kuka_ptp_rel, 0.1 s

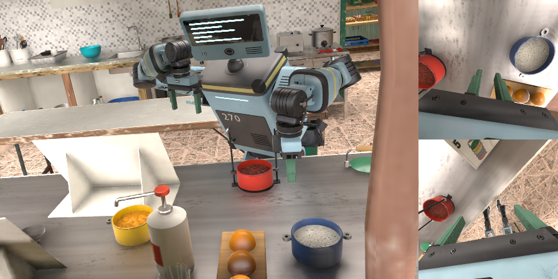R joints 138 10 -73 86 -69 111 -97, 432 -2 254, 0 0 -100, 0 -100 0, 110. L joints -18 130 39 69 121 -88 -50, 549 484 156, -1 -2 -100, 83 56 -2, 28. Torso joints 403. Base. Camera 1363 946 659, -68 -63 -38, -64 76 -11

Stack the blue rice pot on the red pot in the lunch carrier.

L: PTP_REL {A1 -3.66, A2 0.78, A3 0.73, A4 -6.31, A5 0.83, A6 -0.06, A7 -5.07}
